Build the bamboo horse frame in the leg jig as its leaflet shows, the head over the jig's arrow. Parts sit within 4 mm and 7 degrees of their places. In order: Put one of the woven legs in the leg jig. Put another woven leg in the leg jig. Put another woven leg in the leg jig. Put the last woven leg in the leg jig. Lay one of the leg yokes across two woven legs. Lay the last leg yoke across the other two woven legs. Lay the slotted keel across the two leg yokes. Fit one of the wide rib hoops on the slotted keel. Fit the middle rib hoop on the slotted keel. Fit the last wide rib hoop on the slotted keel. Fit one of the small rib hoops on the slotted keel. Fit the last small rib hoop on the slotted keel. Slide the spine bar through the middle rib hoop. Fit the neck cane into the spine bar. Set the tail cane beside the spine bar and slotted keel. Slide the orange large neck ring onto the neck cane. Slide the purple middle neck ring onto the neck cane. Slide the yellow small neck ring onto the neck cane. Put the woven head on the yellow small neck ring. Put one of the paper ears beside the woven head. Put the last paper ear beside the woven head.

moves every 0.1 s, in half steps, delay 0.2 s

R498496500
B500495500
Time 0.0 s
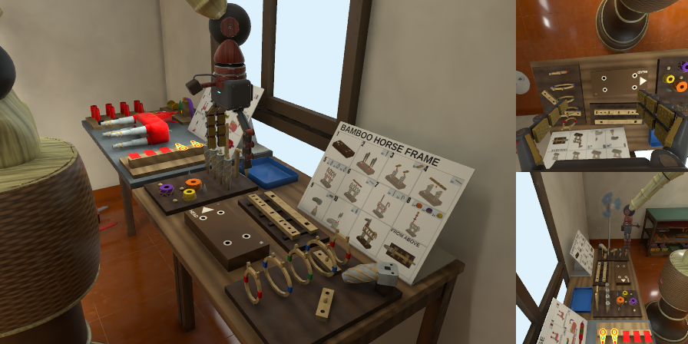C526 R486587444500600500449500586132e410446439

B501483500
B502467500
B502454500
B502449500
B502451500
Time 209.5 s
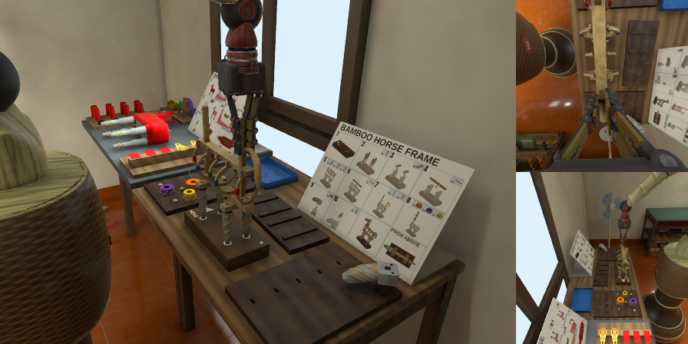C526 R493580444502600496584500555011e414444425

hold
hold
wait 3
R498498498
R496502500
R496504500
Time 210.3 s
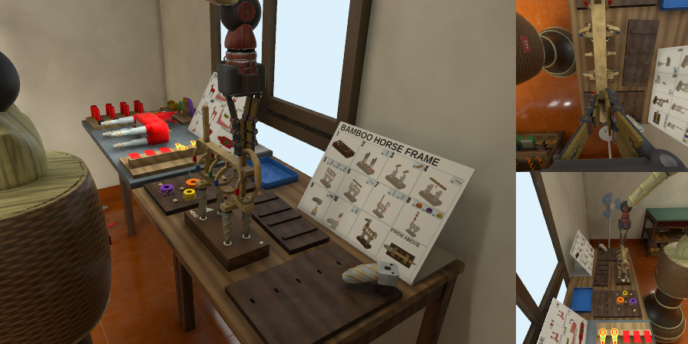C526 R493581444503600496584500555011e414444425

hold
R498502498
R498506498
R498510498
R498510500
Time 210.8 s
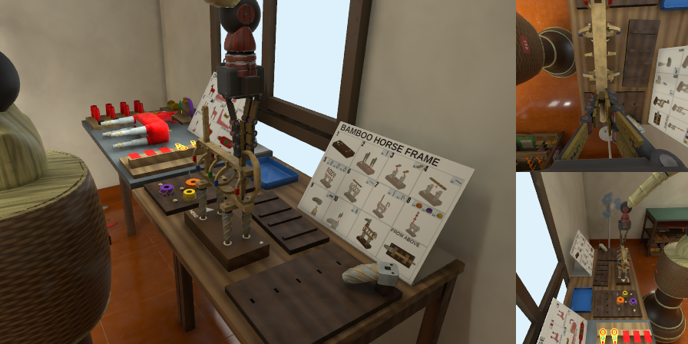C526 R493582445503600496584500555011e415445425

R498508500
R498508498
R498508498
R498506498
hold
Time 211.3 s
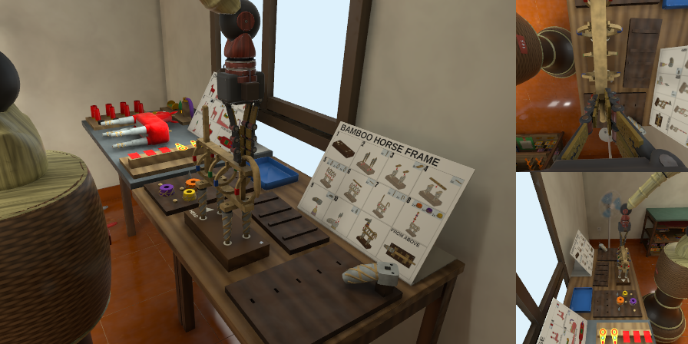C526 R493585445503600496584500555011e416446426

R498498498
hold
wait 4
R498498498500500500540
R498498498500500500540
R498498498500500500540
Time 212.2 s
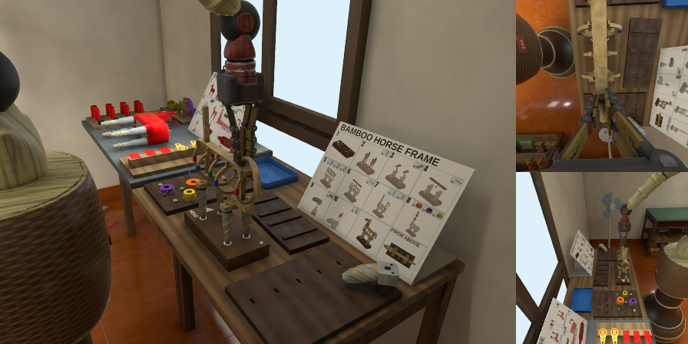C526 R493585445503600496584499555011e416446425

R500498498500500500540
R500498498500500500540
R500496500500500500540
R498496500500500500540
R498496500500500500538
hold
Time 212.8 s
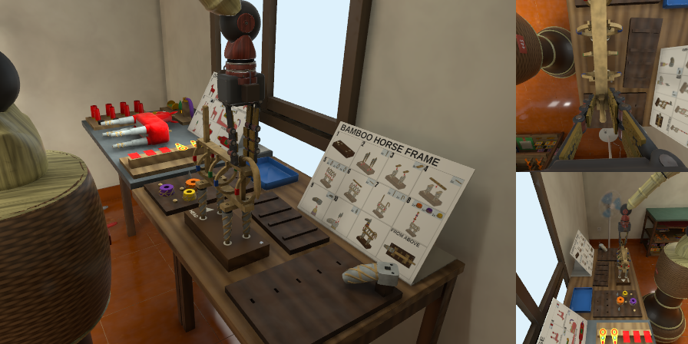C526 R493585445503600496584500555037e416446426

hold
hold
hold
R498486498
R498464498
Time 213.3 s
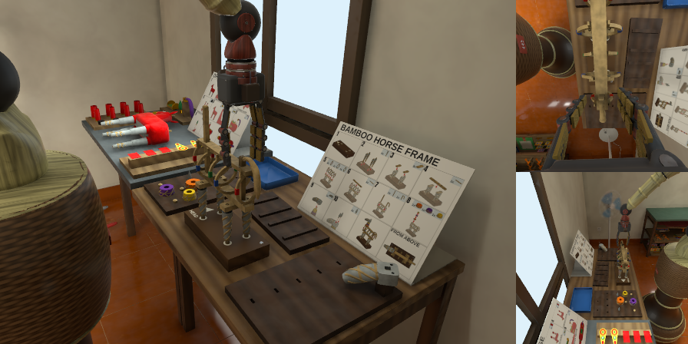C526 R493585445503600496584500555066e417446426

R498434500
R496406504
R490392515
R483390530500498500500
R473404551500496502500
